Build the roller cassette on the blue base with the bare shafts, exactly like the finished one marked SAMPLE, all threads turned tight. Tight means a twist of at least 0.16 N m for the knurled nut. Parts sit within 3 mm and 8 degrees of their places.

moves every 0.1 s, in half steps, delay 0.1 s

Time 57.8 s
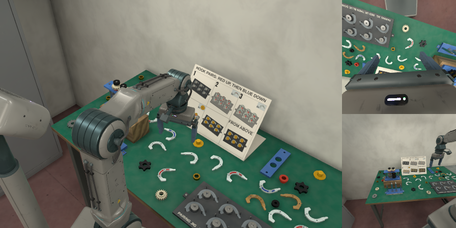C541 R503709460500600500407500537110e457633387

hold
R500494500
R500482500e500482500
R500466500e500464500
R500450500e500452500
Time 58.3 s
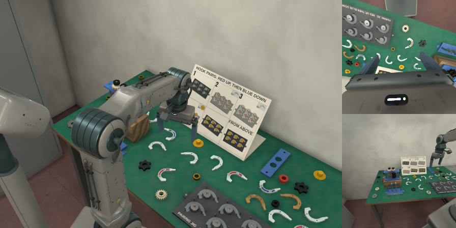C541 R503706460500600500407500537110e457632387

R500446500e499454498
R500448500e499456498
R500452500e500456500
R500456500e500456500
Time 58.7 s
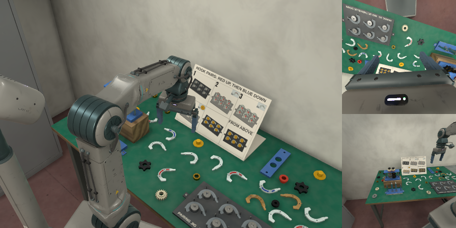C541 R503695460500600500407500537110e456620386

R500460500e501456502
R500472500e502456504
R500486500
hold
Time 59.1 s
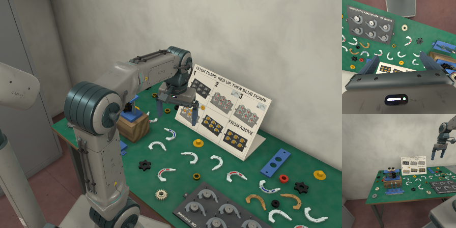C541 R503689460500600500407500537110e457612387

hold
hold
hold
R503502501500500500460
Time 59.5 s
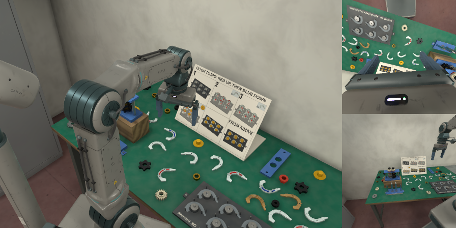C541 R503689460500600500407500537110e457613387

R506520503496494502460
R510542506492488502460
R516574512489480504466
R521596518484474504500
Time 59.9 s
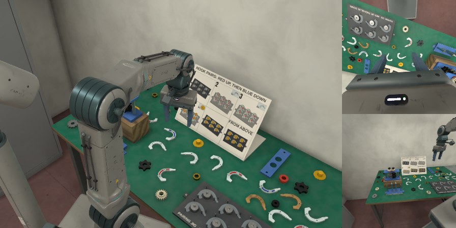C541 R505697461499600495404500530043e461613392

R527612520480468504500
R529616520480466504500
R529618520480466502500
R529616520480468502500
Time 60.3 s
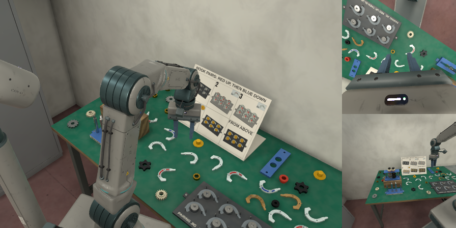C541 R509717464498598482401500510043e472616404

R529618520479466500500
R532618521480466497500
R531616519482466496500
R532614521481466494500
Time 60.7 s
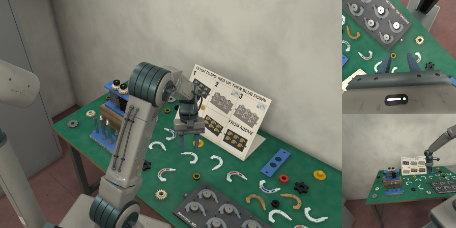C541 R516741468504595469401500487043e485626423

R532616521481468494500
R531614524480468493500
R528604519483472493500
R525588516487476493500
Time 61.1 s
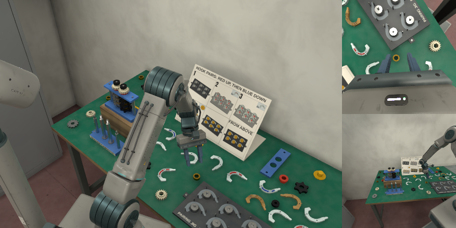C541 R522764473515589457406499465043e493641442

R516564509493484495500
R508542507
R504522503499496498500
hold
